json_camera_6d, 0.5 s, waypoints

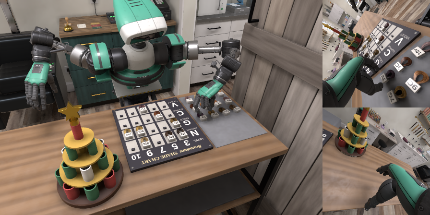R -436 -36 855, 0 81 59, -4 59 -81, 96, tips 15 -12 123, 21 106 124, 4 106 125, -13 107 122, -28 104 102. L 191 9 969, 5 89 45, 94 -19 27, 37, tips 15 -21 124, 24 -73 125, 7 -73 125, -10 -40 66, -22 -39 59. Base. Camera 1503, 0 -80 -60
{"right": {"position": [-0.436, -0.036, 0.855], "rotation": [0.999, 0.023, -0.031, -0.039, 0.587, -0.809], "gripper": 0.096, "thumb": [0.015, -0.012, 0.123], "index": [0.021, 0.106, 0.124], "middle": [0.004, 0.106, 0.125], "ring": [-0.013, 0.107, 0.122], "little": [-0.028, 0.104, 0.102]}, "left": {"position": [0.191, 0.009, 0.969], "rotation": [-0.323, -0.410, 0.853, 0.945, -0.191, 0.267], "gripper": 0.037, "thumb": [0.015, -0.021, 0.124], "index": [0.024, -0.073, 0.125], "middle": [0.007, -0.073, 0.125], "ring": [-0.010, -0.040, 0.066], "little": [-0.022, -0.039, 0.059]}, "base": [0.000, 0.000, 0.000]}

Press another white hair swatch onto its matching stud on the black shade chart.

{"right": {"position": [-0.436, -0.036, 0.855], "rotation": [0.999, 0.024, -0.031, -0.039, 0.587, -0.809], "gripper": 0.096, "thumb": [0.015, -0.012, 0.123], "index": [0.021, 0.106, 0.124], "middle": [0.004, 0.106, 0.125], "ring": [-0.013, 0.107, 0.122], "little": [-0.028, 0.104, 0.102]}, "left": {"position": [0.191, 0.023, 0.977], "rotation": [-0.324, -0.410, 0.853, 0.945, -0.191, 0.267], "gripper": 0.036, "thumb": [0.015, -0.022, 0.124], "index": [0.024, -0.071, 0.125], "middle": [0.007, -0.071, 0.125], "ring": [-0.010, -0.040, 0.065], "little": [-0.021, -0.039, 0.059]}, "base": [0.000, 0.000, 0.001]}
